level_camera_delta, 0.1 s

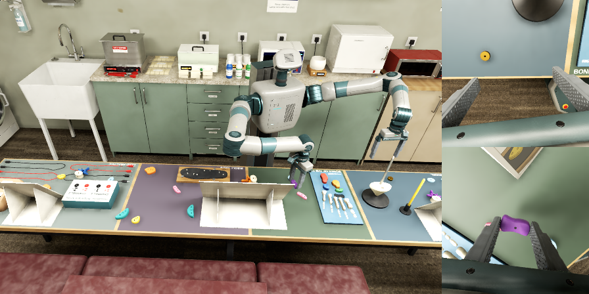R 407 1090 1114, -1 100 0, -49 -1 87, 52. L 909 1012 1254, 0 100 0, -99 0 -10, 128. Base. Camera 1178, 1 61 79, 100 -2 0

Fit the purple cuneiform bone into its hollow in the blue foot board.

R569504493500467499490 L500500500 B500500500
